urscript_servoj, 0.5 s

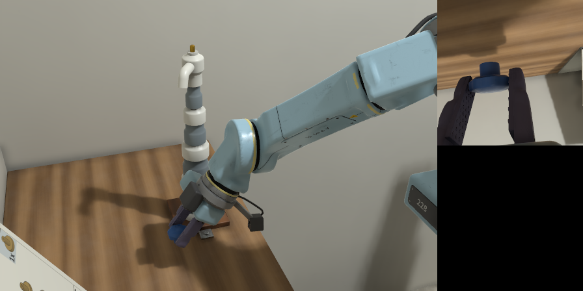R joints -31 55 -50 102 94 39 -94, 695 -11 62, 59 0 -81, -2 100 -1, 34. Torso joints 463. Base. Camera 825 607 625, -25 -81 -52, -95 30 0
servoj([-0.5425, 0.9629, -0.8759, 1.7840, 1.6359, 0.6818, -1.6475])
rq_move(135)
set_torso([0.463])
set_base([0.000, 0.000, 0.0000])

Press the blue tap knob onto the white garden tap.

servoj([-0.6579, 0.7306, -0.9822, 1.8239, 1.2579, 0.7243, -1.4405])
rq_move(168)
